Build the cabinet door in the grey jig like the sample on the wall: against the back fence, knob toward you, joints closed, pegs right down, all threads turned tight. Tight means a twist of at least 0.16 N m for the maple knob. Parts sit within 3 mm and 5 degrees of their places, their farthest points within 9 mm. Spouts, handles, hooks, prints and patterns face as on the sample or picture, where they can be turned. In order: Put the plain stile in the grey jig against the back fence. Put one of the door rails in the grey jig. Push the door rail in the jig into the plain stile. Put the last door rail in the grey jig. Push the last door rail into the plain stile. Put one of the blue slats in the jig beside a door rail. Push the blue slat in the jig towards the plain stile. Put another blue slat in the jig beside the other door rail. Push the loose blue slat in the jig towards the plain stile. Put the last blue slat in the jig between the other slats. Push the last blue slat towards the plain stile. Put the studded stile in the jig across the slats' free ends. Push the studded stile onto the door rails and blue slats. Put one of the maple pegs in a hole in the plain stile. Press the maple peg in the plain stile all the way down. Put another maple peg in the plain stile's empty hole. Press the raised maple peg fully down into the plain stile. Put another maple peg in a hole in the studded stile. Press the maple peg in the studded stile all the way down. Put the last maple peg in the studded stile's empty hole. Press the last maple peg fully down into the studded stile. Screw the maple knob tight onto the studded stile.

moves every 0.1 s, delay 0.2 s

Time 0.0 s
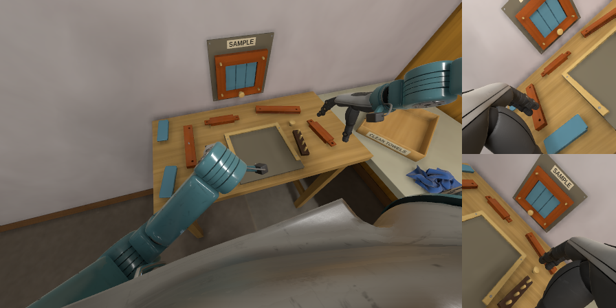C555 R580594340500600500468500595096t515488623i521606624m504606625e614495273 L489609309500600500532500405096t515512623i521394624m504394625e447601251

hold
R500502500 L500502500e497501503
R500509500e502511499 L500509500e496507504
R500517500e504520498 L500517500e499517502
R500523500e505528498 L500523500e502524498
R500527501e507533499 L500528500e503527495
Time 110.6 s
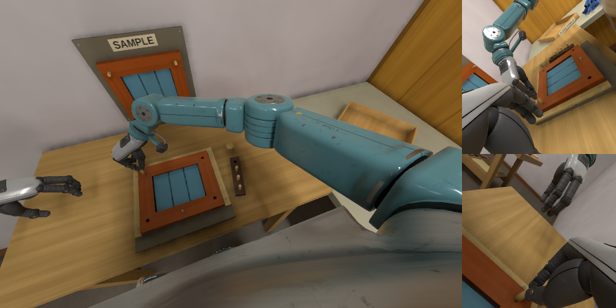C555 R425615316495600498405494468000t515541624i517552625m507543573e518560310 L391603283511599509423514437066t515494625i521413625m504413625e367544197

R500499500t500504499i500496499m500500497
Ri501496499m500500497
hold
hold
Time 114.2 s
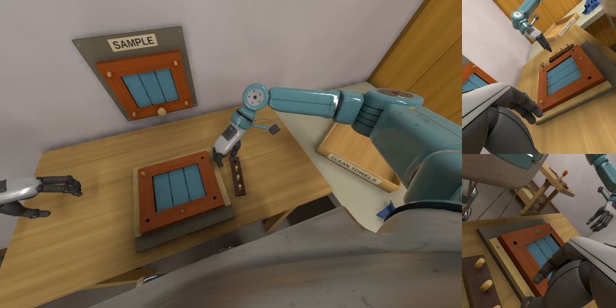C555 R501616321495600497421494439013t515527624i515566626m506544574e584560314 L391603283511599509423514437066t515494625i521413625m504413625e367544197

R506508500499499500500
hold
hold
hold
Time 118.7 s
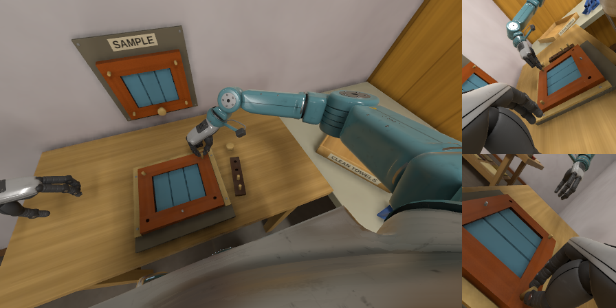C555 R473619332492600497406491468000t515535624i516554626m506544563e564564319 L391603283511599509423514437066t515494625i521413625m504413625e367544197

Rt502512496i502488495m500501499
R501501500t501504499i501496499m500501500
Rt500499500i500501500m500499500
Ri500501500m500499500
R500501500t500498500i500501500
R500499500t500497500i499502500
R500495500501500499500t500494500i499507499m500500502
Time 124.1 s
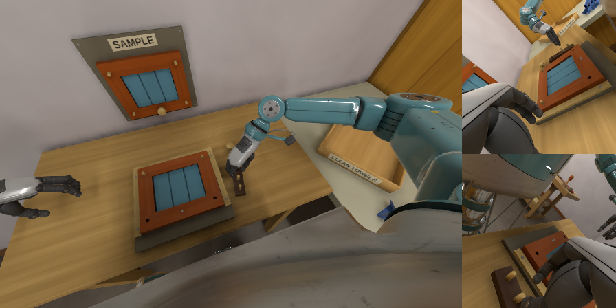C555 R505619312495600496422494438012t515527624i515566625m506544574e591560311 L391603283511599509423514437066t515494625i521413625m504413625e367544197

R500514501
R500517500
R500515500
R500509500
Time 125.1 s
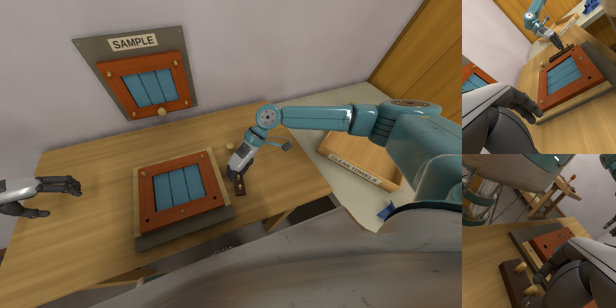C555 R505626312495600496422494437012t515527624i515566625m506544574e590563310 L391603283511599509423514437066t515494625i521413625m504413625e367544197

Rt500504500i500495500
Rt500504500i500495500
Rt500504500i501495500
Rt500504500i501495500
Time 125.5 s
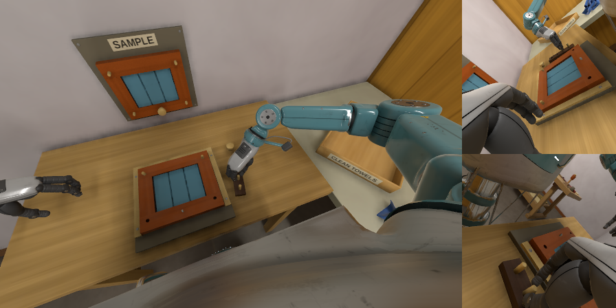C555 R505626312495600496422494437003t515533624i516559626m506544574e590563310 L391603283511599509423514437066t515494625i521413625m504413625e367544197

Rt500502499i500497499
R501498500t500508497i501491496m500500498
R501490500t501514495i502486494m500500497
R499480499t502515494i503486494m500500497
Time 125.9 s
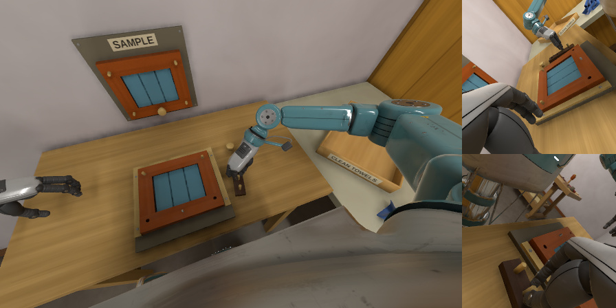C555 R505625312495600496422494437000t515535624i516557626m506544574e590563310 L391603283511599509423514437066t515494625i521413625m504413625e367544197

R494471497500501500500t502515495m500500497
R486467493500502499500m500500497
R471475485500504499500i502486494m500500497
R458487478500506500500m500500497e472499513
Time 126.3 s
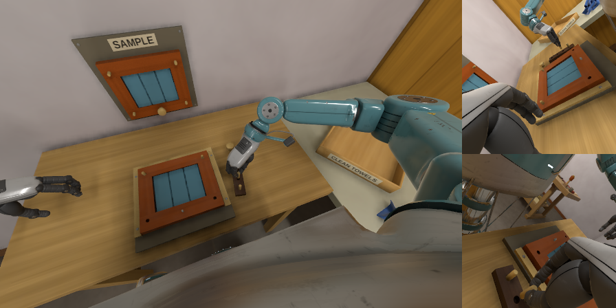C555 R503614311496600497421495439000t515536624i517555625m507544570e590559312 L391603283511599509423514437066t515494625i521413625m504413625e367544197

R451496474499507500500e465504513
R450499473500508500500i501486495m500500497e460506512
R450500473500508501500e457507509
R450500473500508501500m500500497
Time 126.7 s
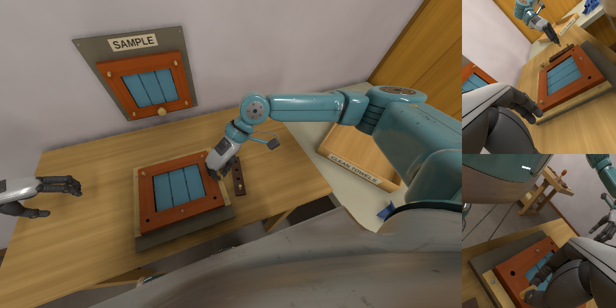C555 R483611301496600497415495447000t515536624i517556625m507544567e575560318 L391603283511599509423514437066t515494625i521413625m504413625e367544197

R450500473500508500500
R450500473500507500500
R451500474500507501500t502514495m500501498
R451501474500508501500
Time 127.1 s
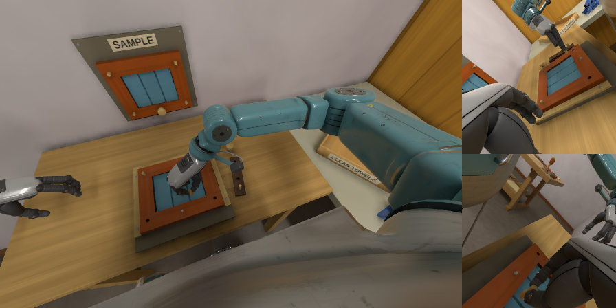C555 R464611291496600497411495455000t515537624i516556625m507544564e553564319 L391603283511599509423514437066t515494625i521413625m504413625e367544197

R453501475500508500500
R458503478500507500500
R472510486
R487515493500502501500e489506493
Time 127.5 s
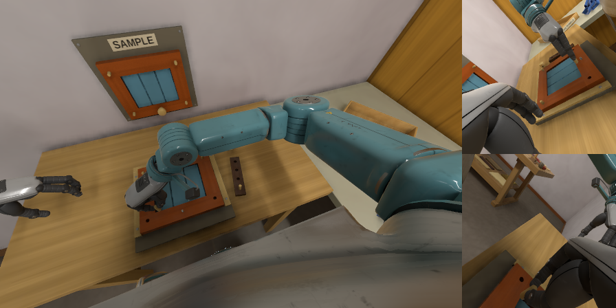C555 R441611279496600498406495466000t515537624i516556625m507545563e533567314 L391603283511599509423514437066t515494625i521413625m504413625e367544197

R497512498
hold
R500501501
hold
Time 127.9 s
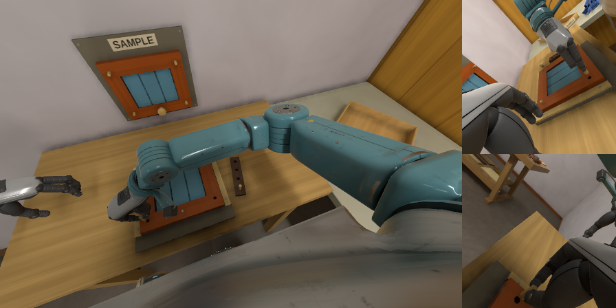C555 R437616277495600498405494468000t515537624i516556625m507545563e530568312 L391603283511599509423514437066t515494625i521413625m504413625e367544197

hold
R500504501499500501500
R500508501
R500509501
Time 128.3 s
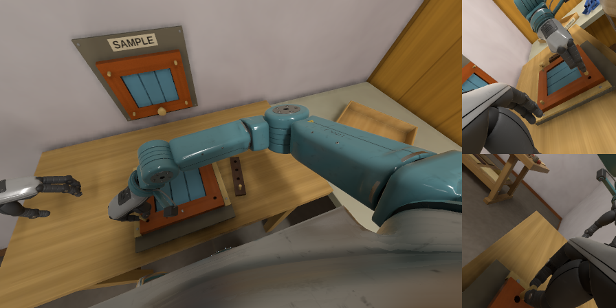C555 R437616277494600497406494468000t515537624i516556625m507545563e530569312 L391603283511599509423514437066t515494625i521413625m504413625e367544197

R500508500
R500506500
R501505500
hold
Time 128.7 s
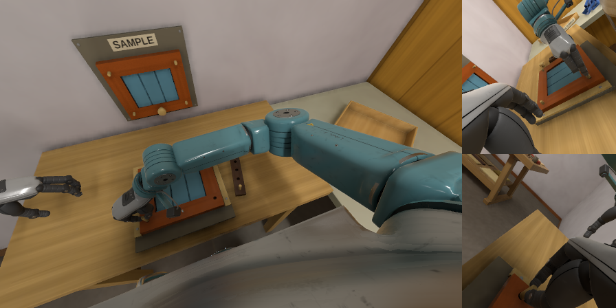C555 R437620278494600497406493468000t515537624i516556625m507545563e531571311 L391603283511599509423514437066t515494625i521413625m504413625e367544197

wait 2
Rt501507498i501493497
R500501501t499500500i500499500
Rt500499500i500501500
Rt500498500i500501500
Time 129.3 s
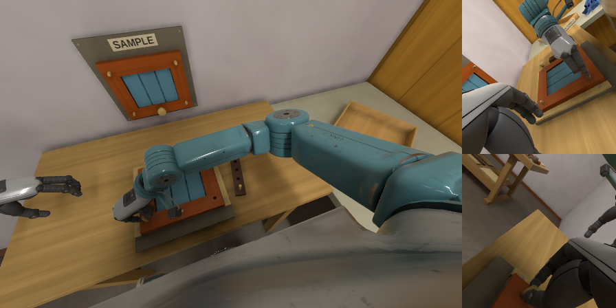C555 R437620278494600497406493468000t515536624i516556625m507545563e531571311 L391603283511599509423514437066t515494625i521413625m504413625e367544197

Rt500498500i500502500
R500499500t500497500i500502500
R500494500t500497500i499504500
R500489500t500499500
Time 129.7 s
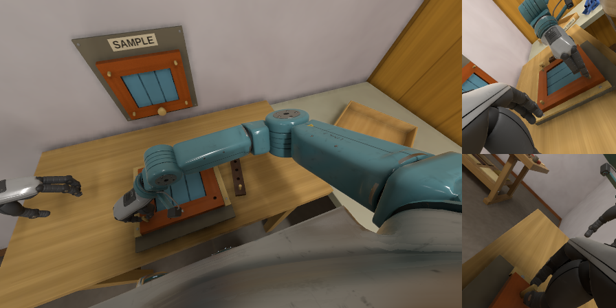C555 R438620278494600497406493468003t515533624i516559626m507545562e531571311 L391603283511599509423514437066t515494625i521413625m504413625e367544197

R501487499501500500500t500499500i499503500m500499505
R501487499t500499500i500502500m500499504
R500492500m500499508
hold
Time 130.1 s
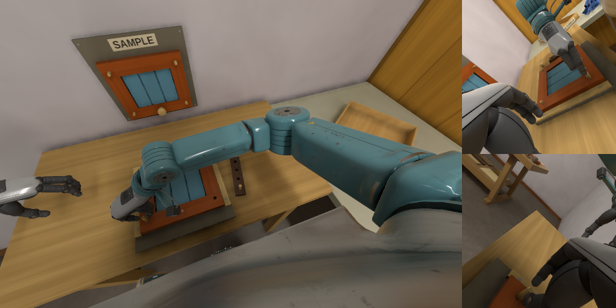C555 R438615278494600498406494468006t515532624i515563626m507544566e531568313 L391603283511599509423514437066t515494625i521413625m504413625e367544197

hold
Rt500502501i500496500m499500504
Rt500504501i500494500
R500501499
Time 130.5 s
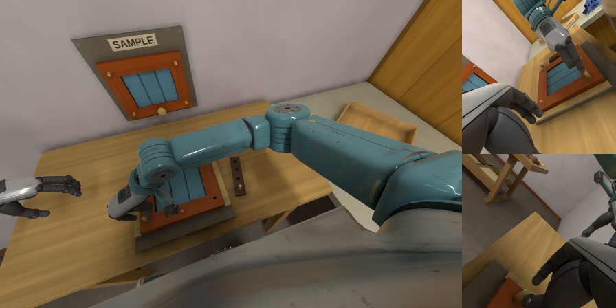C555 R438614278494600498406494468007t515531624i515563626m507543572e530568313 L391603283511599509423514437066t515494625i521413625m504413625e367544197

R500502499t500506500i501494500
Rt500506500i501494500
Rt500506500i501494500
Rt500505499
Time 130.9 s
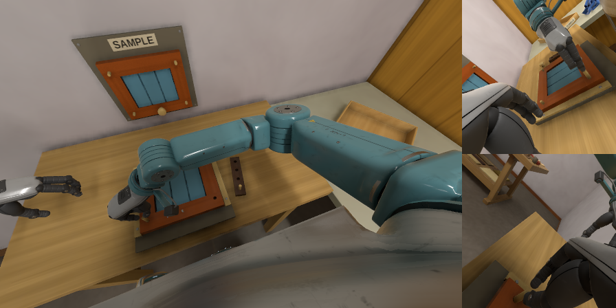C555 R438615277494600498406494468000t515537625i516555626m506543574e530568312 L391603283511599509423514437066t515494625i521413625m504413625e367544197

Rt500506498i501493498
Rt501510497i502490497m501500497
R500504500t501505498i501495498
R500508500t500505499i500496499m500500497
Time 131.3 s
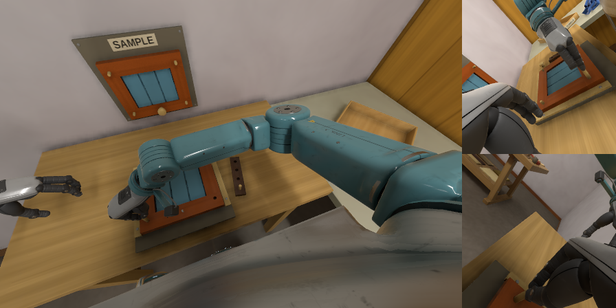C555 R438615277494600498406494468000t515540625i517551625m506543573e530568312 L391603283511599509423514437066t515494625i521413625m504413625e367544197

R500510500t500505498m500500497
R501510501t501507498i501493498
R502514501501500499500t502510497i502489496m500500497
R502518501t501511496i502487495m500500497
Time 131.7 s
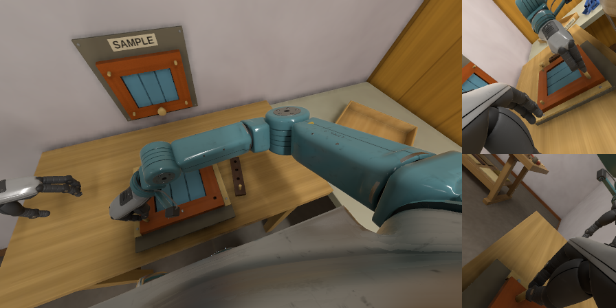C555 R437617277493600498406493468000t515541624i516552626m506543570e531570312 L391603283511599509423514437066t515494625i521413625m504413625e367544197

R502520501t501509497i501490496m500500497
R503520502t501507498i501492497m500501498
Rt502508498i502491497
R502513502i502490497
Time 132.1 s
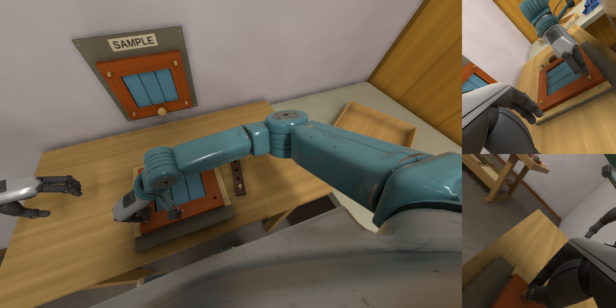C555 R437621277493600498406493468000t514542624i517552626m506544566e531572311 L391603283511599509423514437066t515494625i521413625m504413625e367544197

Rt501507498i501492497
Ri501492497m500500501
R502511502
R502504502t501504498i500499499m500500503
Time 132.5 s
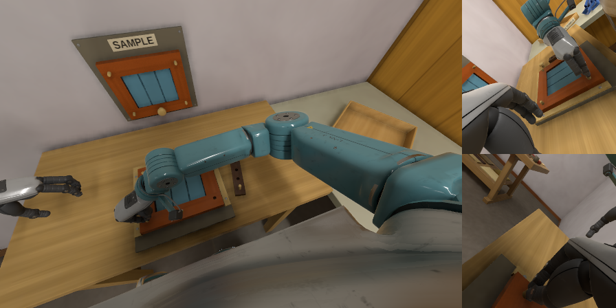C555 R437621277493600498406493468000t514540625i517550625m506544565e531572311 L391603283511599509423514437066t515494625i521413625m504413625e367544197

R503497502t501495499i499510501m500499505
R505488503t501489500i499511500m500499507
R510482504t500488500i498516500
R525487509m500500502
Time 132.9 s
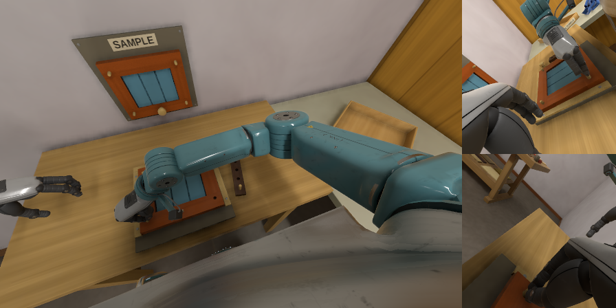C555 R438620278494600498406494468000t515538624i516553626m506543570e532571312 L391603283511599509423514437066t515494625i521413625m504413625e367544197

R540496516t500496500i499507500m500500501e541494514
R548500520e550494513
R550500520e553493509
R551500519e554492505
